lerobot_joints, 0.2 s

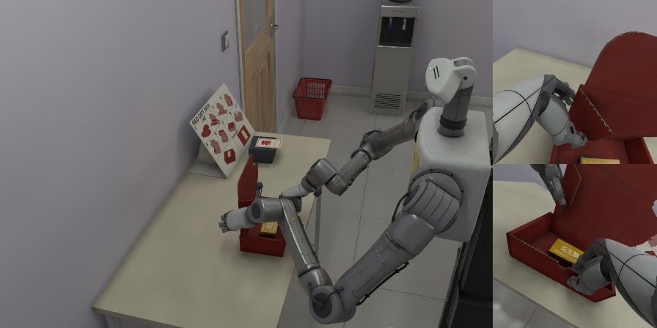R joints 29 42 -62 124 11 -75 75, 528 -102 902, -1 14 -99, 99 11 1, 0, tips 17 43 134, 22 56 135, 7 56 135, -11 56 131. L joints 28 20 -35 106 15 -71 95, 672 36 980, 16 -70 -70, -89 -41 20, 69, tips 11 -6 134, 25 -92 135, 7 -91 135, -11 -92 131. Torso joints 826. Base. Camera 163 1231 2064, 31 -78 -55, -94 -34 -5
{"right_j1.pos": 28.9, "right_j2.pos": 41.9, "right_j3.pos": -62.2, "right_j4.pos": 123.8, "right_j5.pos": 10.8, "right_j6.pos": -75.2, "right_j7.pos": 75.5, "right_grip.pos": 0, "right_thumb_x.pos": 17.3, "right_thumb_y.pos": 42.8, "right_thumb_z.pos": 133.9, "right_index_x.pos": 22.2, "right_index_y.pos": 55.6, "right_index_z.pos": 134.8, "right_middle_x.pos": 7.5, "right_middle_y.pos": 55.7, "right_middle_z.pos": 135.2, "right_ring_x.pos": -11.1, "right_ring_y.pos": 55.9, "right_ring_z.pos": 130.8, "left_j1.pos": 28.0, "left_j2.pos": 19.5, "left_j3.pos": -35.3, "left_j4.pos": 106.4, "left_j5.pos": 15.1, "left_j6.pos": -70.8, "left_j7.pos": 95.0, "left_grip.pos": 67, "left_thumb_x.pos": 11.3, "left_thumb_y.pos": -6.0, "left_thumb_z.pos": 133.9, "left_index_x.pos": 25.2, "left_index_y.pos": -91.9, "left_index_z.pos": 135.2, "left_middle_x.pos": 6.6, "left_middle_y.pos": -91.4, "left_middle_z.pos": 135.0, "left_ring_x.pos": -11.1, "left_ring_y.pos": -92.3, "left_ring_z.pos": 131.4, "t1.pos": 825.5, "forward.pos": 0.0, "left.pos": 0.0, "turn_left.pos": 0.0}

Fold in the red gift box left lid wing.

{"right_j1.pos": 28.6, "right_j2.pos": 41.7, "right_j3.pos": -62.4, "right_j4.pos": 123.3, "right_j5.pos": 10.7, "right_j6.pos": -75.0, "right_j7.pos": 75.7, "right_grip.pos": 0, "right_thumb_x.pos": 20.2, "right_thumb_y.pos": 75.7, "right_thumb_z.pos": 117.1, "right_index_x.pos": 21.2, "right_index_y.pos": 38.6, "right_index_z.pos": 126.3, "right_middle_x.pos": 5.7, "right_middle_y.pos": 45.1, "right_middle_z.pos": 129.7, "right_ring_x.pos": -11.0, "right_ring_y.pos": 52.5, "right_ring_z.pos": 129.8, "left_j1.pos": 30.2, "left_j2.pos": 15.8, "left_j3.pos": -35.7, "left_j4.pos": 101.1, "left_j5.pos": 7.2, "left_j6.pos": -71.5, "left_j7.pos": 99.8, "left_grip.pos": 66, "left_thumb_x.pos": 11.3, "left_thumb_y.pos": -8.0, "left_thumb_z.pos": 133.9, "left_index_x.pos": 25.1, "left_index_y.pos": -92.2, "left_index_z.pos": 135.7, "left_middle_x.pos": 6.6, "left_middle_y.pos": -90.5, "left_middle_z.pos": 135.1, "left_ring_x.pos": -11.0, "left_ring_y.pos": -91.9, "left_ring_z.pos": 131.4, "t1.pos": 824.4, "forward.pos": -0.1, "left.pos": -0.1, "turn_left.pos": 0.0}
